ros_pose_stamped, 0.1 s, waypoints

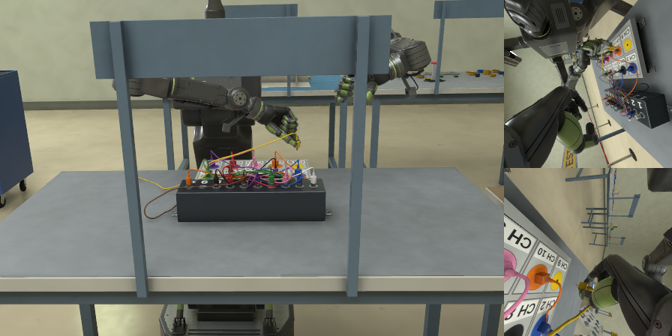R 231 247 125, 32 69 -64, -91 42 0, 3, tips 16 35 125, 16 60 125, 7 45 62, -10 43 56, -22 42 51. L 397 371 271, 67 -56 -49, 64 77 0, 13, tips 18 -27 106, 17 -67 108, 6 -43 74, -10 -40 66, -22 -39 59. Base. Camera 1732 176 530, -95 -4 -31, -3 100 -2
right_pose: {position: {x: 0.2310, y: 0.2468, z: 0.1254}, orientation: {x: -0.487, y: 0.765, z: 0.226, w: 0.356}}
right_gripper: {position: 0.0026}
right_thumb: {thumb_x: 0.0161, thumb_y: 0.0348, thumb_z: 0.1245}
right_index: {index_x: 0.0156, index_y: 0.0597, index_z: 0.1255}
right_middle: {middle_x: 0.0066, middle_y: 0.0451, middle_z: 0.0624}
right_ring: {ring_x: -0.0099, ring_y: 0.0433, ring_z: 0.0555}
right_little: {little_x: -0.0219, little_y: 0.0418, little_z: 0.0508}
left_pose: {position: {x: 0.3974, y: 0.3709, z: 0.2706}, orientation: {x: 0.296, y: 0.812, z: -0.170, w: 0.473}}
left_gripper: {position: 0.0128}
left_thumb: {thumb_x: 0.0175, thumb_y: -0.0273, thumb_z: 0.1061}
left_index: {index_x: 0.0173, index_y: -0.0669, index_z: 0.1076}
left_middle: {middle_x: 0.0064, middle_y: -0.0434, middle_z: 0.0738}
left_ring: {ring_x: -0.0099, ring_y: -0.0403, ring_z: 0.0660}
left_little: {little_x: -0.0215, little_y: -0.0385, little_z: 0.0591}
base: {forward: 0.0000, left: 0.0000, turn_left: 0.000}

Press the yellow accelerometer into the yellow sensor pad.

right_pose: {position: {x: 0.2336, y: 0.2468, z: 0.0971}, orientation: {x: -0.488, y: 0.766, z: 0.225, w: 0.353}}
right_gripper: {position: 0.0000}
right_thumb: {thumb_x: 0.0158, thumb_y: 0.0460, thumb_z: 0.1212}
right_index: {index_x: 0.0174, index_y: 0.0476, index_z: 0.1216}
right_middle: {middle_x: 0.0066, middle_y: 0.0449, middle_z: 0.0628}
right_ring: {ring_x: -0.0100, ring_y: 0.0431, ring_z: 0.0557}
right_little: {little_x: -0.0212, little_y: 0.0409, little_z: 0.0514}
left_pose: {position: {x: 0.3973, y: 0.3703, z: 0.2708}, orientation: {x: 0.300, y: 0.811, z: -0.172, w: 0.472}}
left_thumb: {thumb_x: 0.0175, thumb_y: -0.0274, thumb_z: 0.1061}
left_index: {index_x: 0.0173, index_y: -0.0674, index_z: 0.1078}
left_middle: {middle_x: 0.0064, middle_y: -0.0435, middle_z: 0.0732}
left_ring: {ring_x: -0.0099, ring_y: -0.0402, ring_z: 0.0653}
left_little: {little_x: -0.0211, little_y: -0.0386, little_z: 0.0593}
base: {forward: -0.0001, left: -0.0008, turn_left: 0.000}
